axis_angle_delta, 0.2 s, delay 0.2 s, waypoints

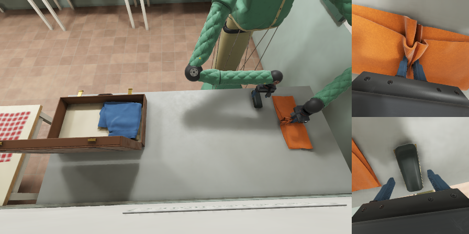R 532 -41 866, -1 0 -100, -20 -98 0, 87. L 742 138 819, 0 0 -100, -99 15 0, 16. Base. Camera 1092 -736 1894, -43 5 -90, 16 99 -2

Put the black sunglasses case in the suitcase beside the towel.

right position: -0.2 -0.1 -4.0; rotation: -0.01 -0.18 0.98 1.3; gripper: 8.4
left position: 0.0 0.0 -0.4; rotation: -0.20 0.40 0.89 0.4; gripper: 0.9
base: 0.0 0.0 0.0
